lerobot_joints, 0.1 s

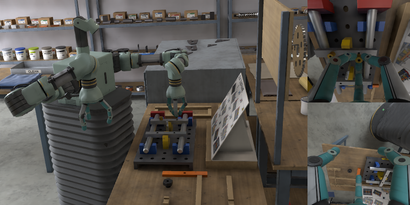R joints 118 73 -87 125 -119 139 95, 330 -359 269, 0 0 -100, 4 100 0, 103, tips 0 -60 147, 52 30 146, -51 29 147. L joints 91 29 -85 105 -127 117 86, 475 105 140, 0 0 -100, 64 76 0, 12, tips 0 15 146, 13 -6 146, -12 -7 146. Torso joints 279. Base. Camera 1242 -1465 867, -46 81 -35, 88 47 -7
{"right_j1.pos": 117.6, "right_j2.pos": 73.3, "right_j3.pos": -87.3, "right_j4.pos": 125.1, "right_j5.pos": -119.3, "right_j6.pos": 139.2, "right_j7.pos": 95.1, "right_grip.pos": 72, "right_thumb_x.pos": 0.0, "right_thumb_y.pos": -59.7, "right_thumb_z.pos": 146.7, "right_index_x.pos": 51.7, "right_index_y.pos": 29.5, "right_index_z.pos": 146.4, "right_middle_x.pos": -51.3, "right_middle_y.pos": 29.4, "right_middle_z.pos": 146.5, "left_j1.pos": 90.8, "left_j2.pos": 28.9, "left_j3.pos": -84.5, "left_j4.pos": 104.5, "left_j5.pos": -127.4, "left_j6.pos": 117.4, "left_j7.pos": 86.2, "left_grip.pos": 9, "left_thumb_x.pos": 0.0, "left_thumb_y.pos": 14.8, "left_thumb_z.pos": 145.9, "left_index_x.pos": 12.7, "left_index_y.pos": -6.5, "left_index_z.pos": 146.1, "left_middle_x.pos": -11.6, "left_middle_y.pos": -6.5, "left_middle_z.pos": 145.7, "t1.pos": 279.0, "forward.pos": 0.0, "left.pos": 0.0, "turn_left.pos": 0.0}

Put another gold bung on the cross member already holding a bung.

{"right_j1.pos": 117.6, "right_j2.pos": 73.3, "right_j3.pos": -87.3, "right_j4.pos": 125.1, "right_j5.pos": -119.3, "right_j6.pos": 139.2, "right_j7.pos": 95.1, "right_grip.pos": 73, "right_thumb_x.pos": 0.0, "right_thumb_y.pos": -60.0, "right_thumb_z.pos": 146.7, "right_index_x.pos": 51.8, "right_index_y.pos": 29.6, "right_index_z.pos": 146.3, "right_middle_x.pos": -51.6, "right_middle_y.pos": 29.6, "right_middle_z.pos": 146.5, "left_j1.pos": 90.3, "left_j2.pos": 28.9, "left_j3.pos": -84.7, "left_j4.pos": 104.5, "left_j5.pos": -127.6, "left_j6.pos": 117.1, "left_j7.pos": 86.3, "left_grip.pos": 0, "left_thumb_x.pos": 0.0, "left_thumb_y.pos": 7.5, "left_thumb_z.pos": 142.9, "left_index_x.pos": 3.2, "left_index_y.pos": 0.9, "left_index_z.pos": 140.2, "left_middle_x.pos": -2.8, "left_middle_y.pos": -1.6, "left_middle_z.pos": 140.9, "t1.pos": 279.0, "forward.pos": 0.0, "left.pos": 0.1, "turn_left.pos": 0.0}
